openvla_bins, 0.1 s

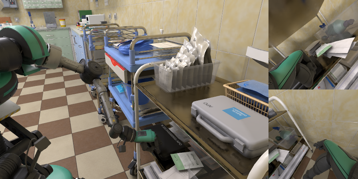R -115 290 463, 53 37 76, 59 49 -64, 96, tips 15 -12 123, 21 106 124, 4 106 125, -13 107 122, -28 104 102. L 110 288 819, 52 77 37, -85 50 18, 0, tips 21 -44 81, 17 -48 125, 6 -43 75, -10 -40 66, -22 -39 60. Camera 1094, -4 -91 -40

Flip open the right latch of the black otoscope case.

128 128 128 128 128 128 255 128 128 128 128 128 128 128 128 128 128 128 128 128 128 128 127 129 127 128 128 128 0 128 128 128 128 128 128 128 128 128 128 128 128 128 128 128
